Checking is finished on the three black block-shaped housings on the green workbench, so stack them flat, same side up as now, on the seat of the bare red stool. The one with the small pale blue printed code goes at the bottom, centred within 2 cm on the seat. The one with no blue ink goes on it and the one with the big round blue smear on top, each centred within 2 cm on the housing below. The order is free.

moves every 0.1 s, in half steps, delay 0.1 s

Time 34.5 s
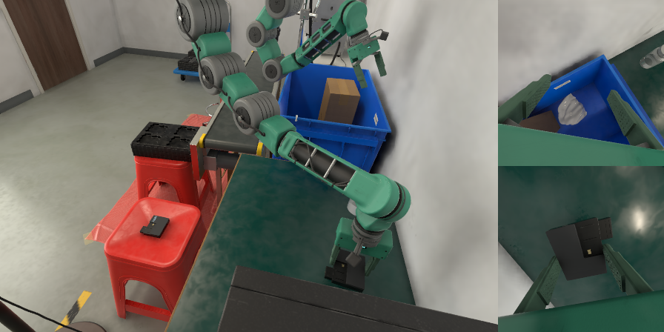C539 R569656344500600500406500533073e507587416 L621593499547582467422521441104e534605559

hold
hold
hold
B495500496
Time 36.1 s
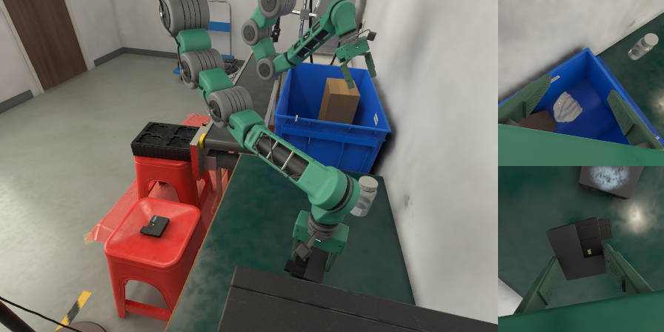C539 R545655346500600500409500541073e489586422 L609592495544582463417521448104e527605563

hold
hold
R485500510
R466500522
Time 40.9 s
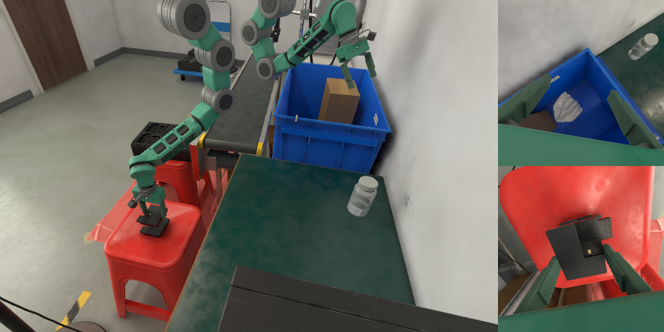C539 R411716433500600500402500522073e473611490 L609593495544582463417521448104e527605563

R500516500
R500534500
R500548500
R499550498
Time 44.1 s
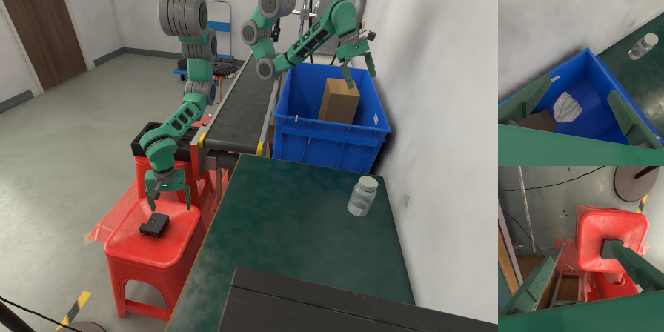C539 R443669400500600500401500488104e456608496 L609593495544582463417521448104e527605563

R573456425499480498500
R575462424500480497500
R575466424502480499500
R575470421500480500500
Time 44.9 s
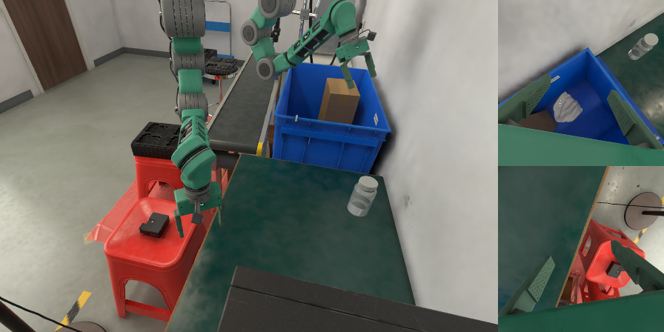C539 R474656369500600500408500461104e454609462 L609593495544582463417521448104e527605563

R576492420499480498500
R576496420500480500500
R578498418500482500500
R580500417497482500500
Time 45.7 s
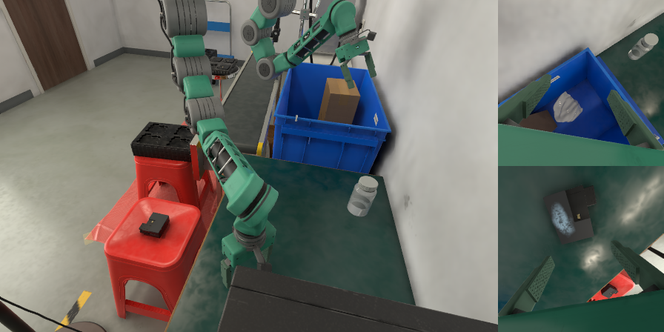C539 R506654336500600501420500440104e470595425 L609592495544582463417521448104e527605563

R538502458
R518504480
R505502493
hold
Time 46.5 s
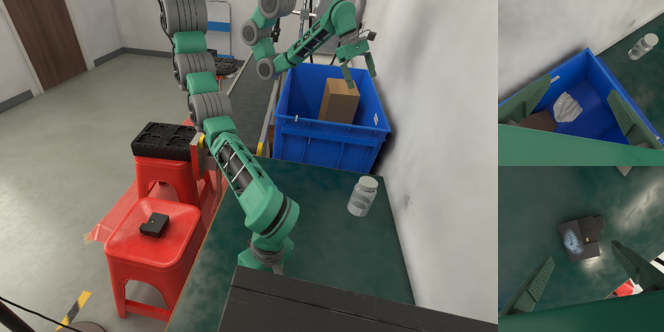C539 R513654329500600500420500439104e476587416 L609593495544582463417521448104e527605563

R500554500
R502558499
R500554500
R500538500
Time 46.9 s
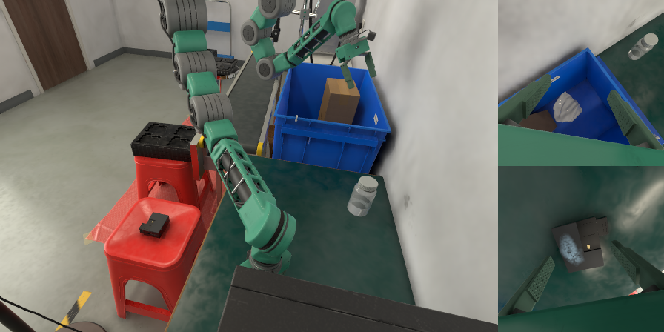C539 R513665329500600501420500440104e476588415 L609593495544582463417521448104e527605563

R499518498
hold
R500500500
hold
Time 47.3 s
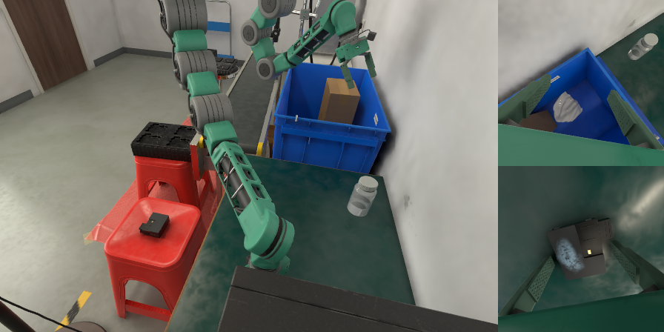C539 R513669328500600500420500440104e477588414 L609593495544582463417521448104e527605563

hold
hold
R502500499499500498460
R500500500500500500460
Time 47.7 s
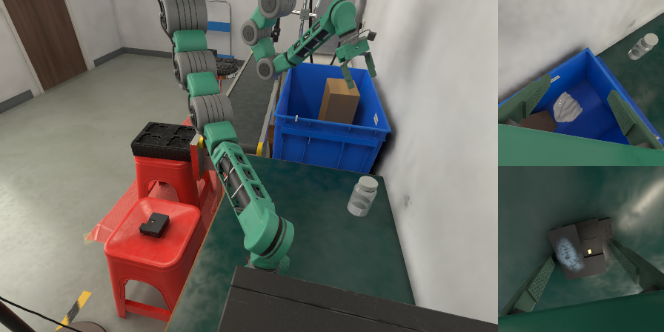C539 R513669329500600500420500440104e477588414 L609593495544582463417521448104e527605563

R500500500500500500460
hold
hold
R500500500500500500460
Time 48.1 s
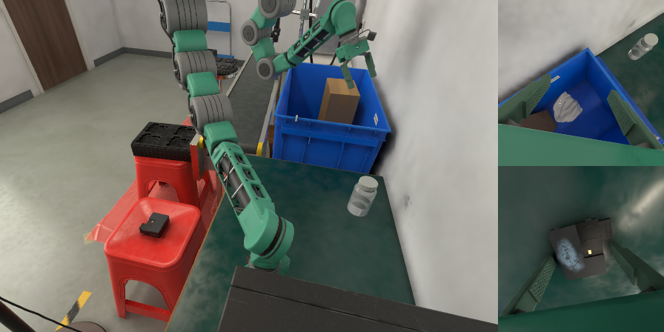C539 R513669329500600500420500440096e477588414 L609593495544582463417521448104e527605563

R500500500500500500460
R500500500500500500460
R500500500500500500460
R500500500500500500490
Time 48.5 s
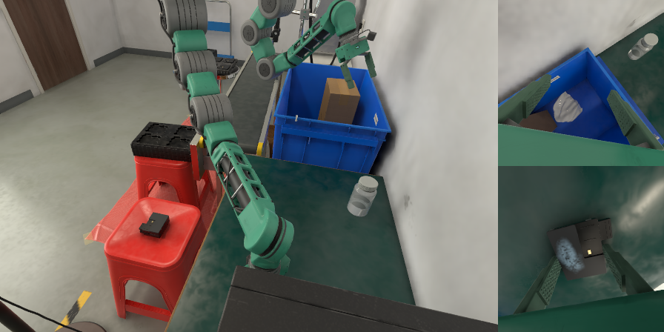C539 R513669329500600500420500440074e477588414 L609593495544582463417521448104e527605563

R500498500500500500490
R500486500500500500490
R499470498
R499450498
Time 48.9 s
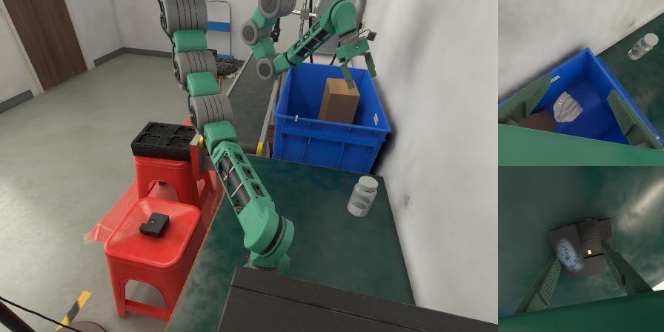C539 R513667329500600500420500439073e476588415 L609593495544582463417521448104e527605563

R500440500
R500444500
R500460500
R500478500
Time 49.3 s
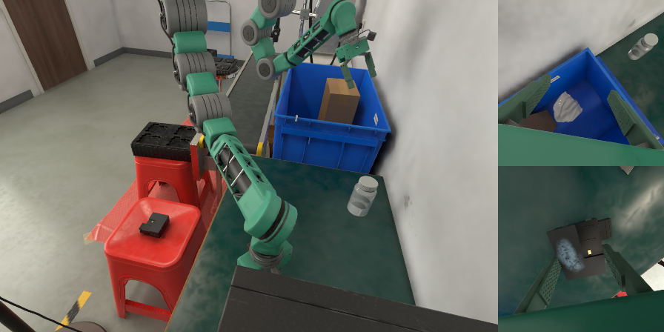C539 R513656329500600500420500439073e476588416 L609593495544582463417521448104e527605563

hold
hold
hold
hold
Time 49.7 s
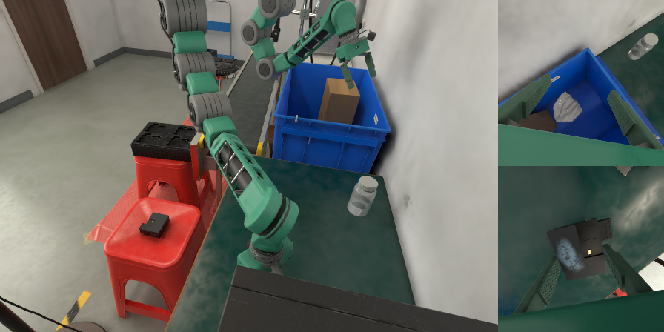C539 R513654329500600500420500440073e476587416 L609593495544582463417521448104e527605563

R486498514
R470500532
R446502557500504500500
R430502572501508502500
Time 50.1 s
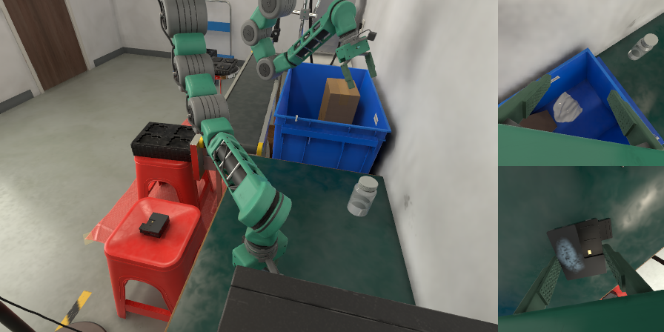C539 R509654333500600500420500440073e474591419 L609593495544582463417521448104e527605563

R421502580501514502500
R418502583501518502500
R417502585503520500500
R417502585503520500500
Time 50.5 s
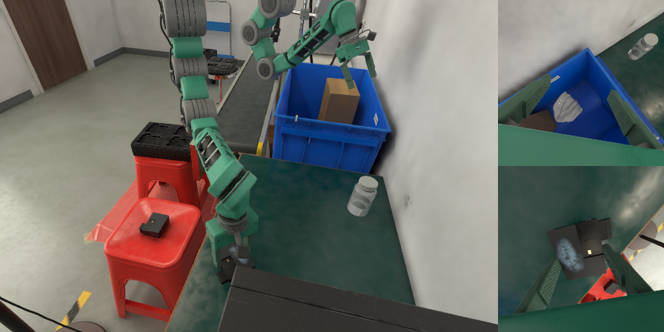C539 R493654349500600499414500448073e464602437 L609593495544582463417521448104e527605563

R419504584501522502500
R416506584501522502500
R417512585501522502500
R419516584503520500500
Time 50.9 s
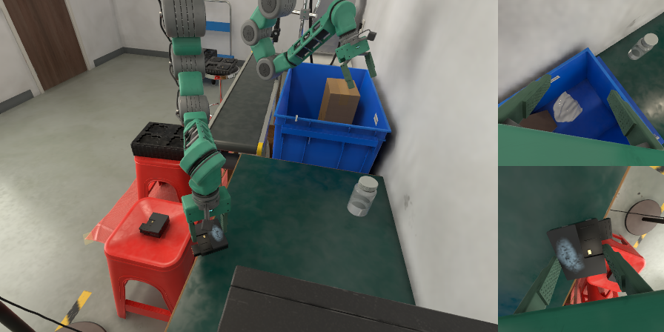C539 R476655366500600499408500462073e456608455 L609593495544582463417521448104e527605563

R419520584503520500500
R418524583500522500500
R418530583500522500500
R420536583501522502500
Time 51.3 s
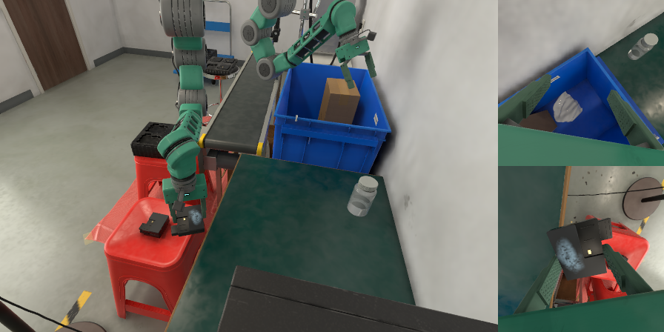C539 R459659383501600499403500476073e452609475 L609593495544582463417521448104e527605563

R424540580501520502500
R425544579501520502500
R425550576501520502500
R427556575501522502500
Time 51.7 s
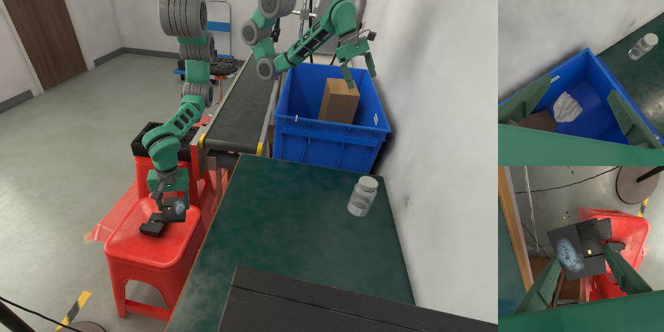C539 R443668400500600500400500490073e455608492 L609593495544582463417521448104e527605563

R430560572500522500500
R432564568500522500500
R435572566501520502500
R438578563500520503500
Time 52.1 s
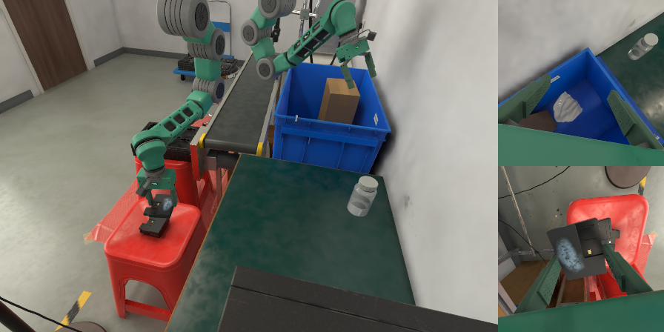C539 R429680414501600500400501506073e464607501 L609593495544582463417521448104e527605563

R443584560500520503500
R445586555498518501500
R448590550500512500500
R453588546501506502500
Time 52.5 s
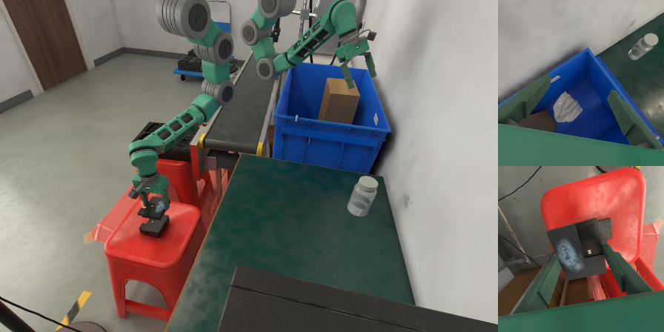C539 R417698427501600500402501519073e473607499 L609593495544582463417521448104e527605563

R464572535
R476550522500502503500
R488526510
hold
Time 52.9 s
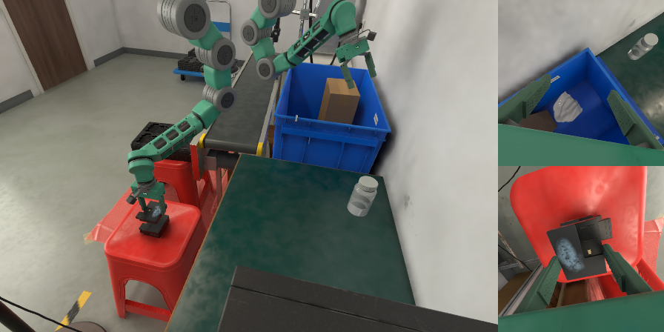C539 R411711433500600500402500521073e475610492 L609593495544582463417521448104e527605563

hold
hold
R500516500
R500534500
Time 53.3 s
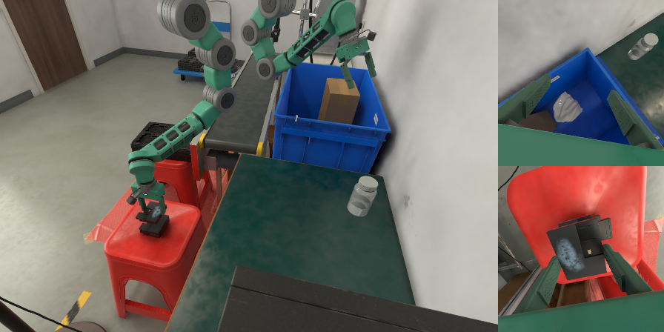C539 R411712433500600500402500521073e475610492 L609593495544582463417521448104e527605563

R500548500
R499550498
R500540500
R500526500500500500531
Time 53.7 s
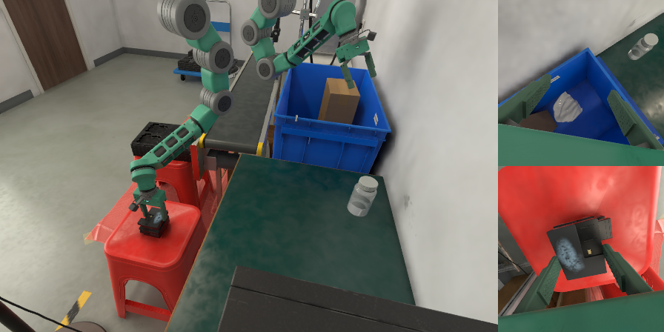C539 R411721433500600500402500521073e472612490 L609593495544582463417521448104e527605563

hold
R500504500
hold
hold
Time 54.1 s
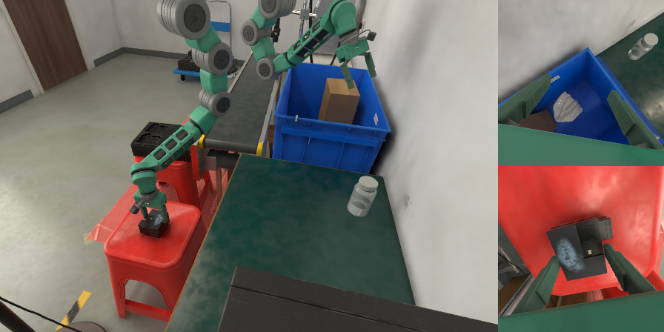C539 R411724433500600500402500521081e471613489 L609593495544582463417521448104e527605563

R500500500
hold
hold
hold
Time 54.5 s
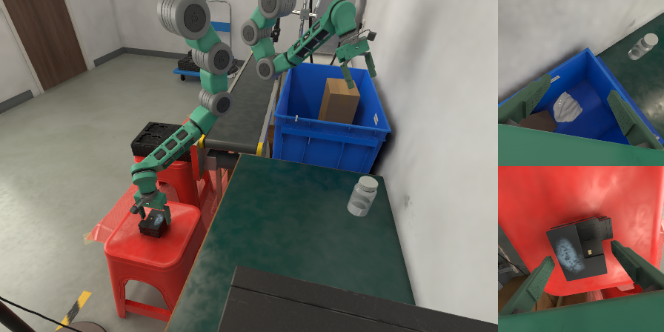C539 R411724433500600500402500521104e471613489 L609593495544582463417521448104e527605563

hold
R500480500
R500456500
R500426500
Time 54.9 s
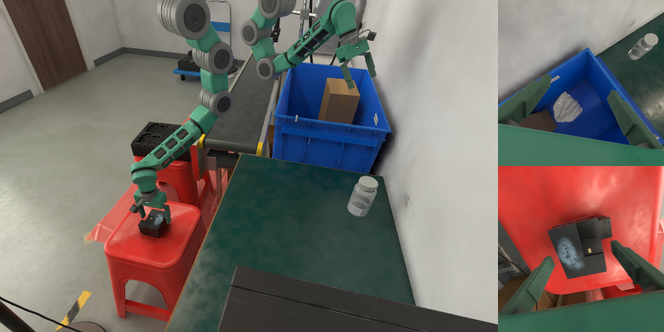C539 R411721433500600500402500521104e471613489 L609593495544582463417521448104e527605563

R500406500
R499394498
R500396500
R500416500
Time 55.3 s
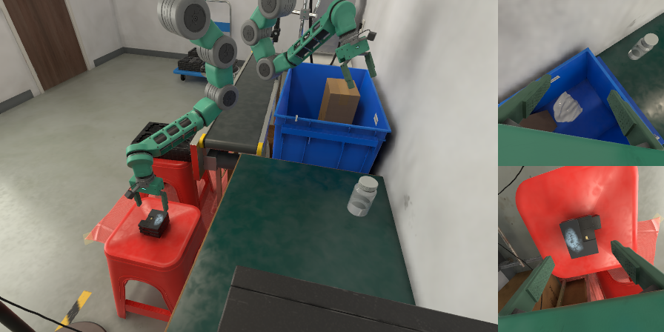C539 R410702433499600500402499521104e476609494 L609593495544582463417521448104e527605563

R500442500
R500470500
R500490500
hold
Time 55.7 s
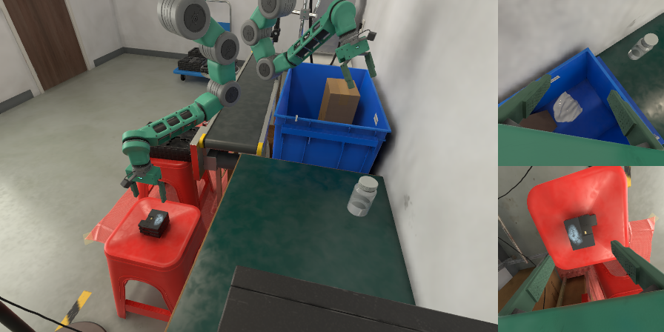C539 R411691433500600500402500521104e479606496 L609593495544582463417521448104e527605563

hold
R500500500
hold
hold
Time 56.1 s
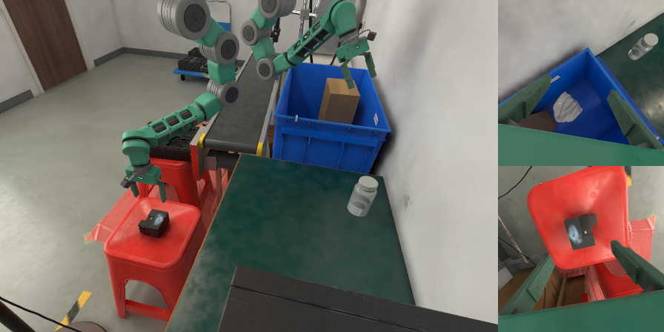C539 R411691433500600500402500521104e478606495 L609593495544582463417521448104e527605563

hold
hold
hold
hold
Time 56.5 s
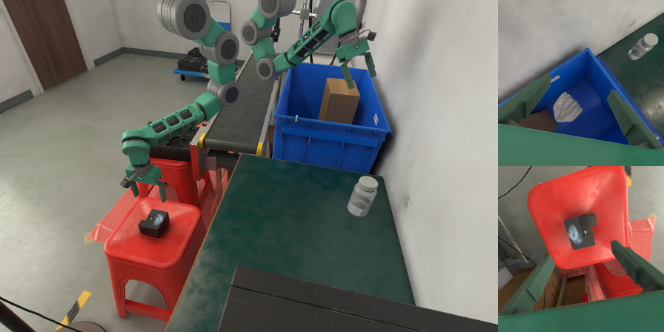C539 R411691433500600500402500521104e478606495 L609593495544582463417521448104e527605563

hold
hold
hold
hold
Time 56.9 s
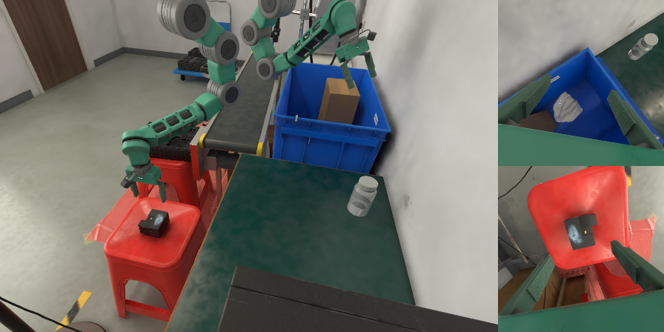C539 R411691433500600500402500521104e478606495 L609593495544582463417521448104e527605563

hold
hold
hold
hold
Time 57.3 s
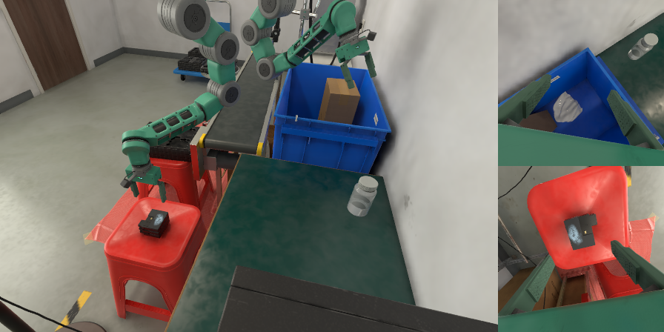C539 R411691433500600500402500521104e478606495 L609593495544582463417521448104e527605563

done
